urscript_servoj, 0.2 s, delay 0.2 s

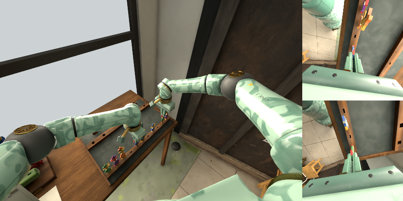R joints 81 31 -109 68 -111 74 -100, 527 -241 124, 0 0 -100, 88 48 0, 4. L joints 71 0 -101 71 98 -87 39, 420 -43 113, 0 0 -100, 88 48 0, 4. Torso joints 487. Base. Camera 105 -26 689, 69 -22 -69, -31 -95 0
servoj([1.4061, 0.5427, -1.9051, 1.1882, -1.9324, 1.2931, -1.7532]) # right
rq_move(246) # right
servoj([1.2416, 0.0086, -1.7626, 1.2444, 1.7145, -1.5184, 0.6845]) # left
rq_move(245) # left
set_torso([0.487])
set_base([0.000, 0.000, 0.0000])

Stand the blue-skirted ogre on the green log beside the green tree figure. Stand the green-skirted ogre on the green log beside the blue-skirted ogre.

servoj([1.5394, 0.6737, -1.9114, 1.4890, -1.9927, 1.3959, -1.4869]) # right
rq_move(255) # right
servoj([1.3663, 0.0518, -1.7022, 1.3517, 1.8604, -1.6491, 0.6085]) # left
rq_move(255) # left
set_base([0.000, 0.000, -0.0004])
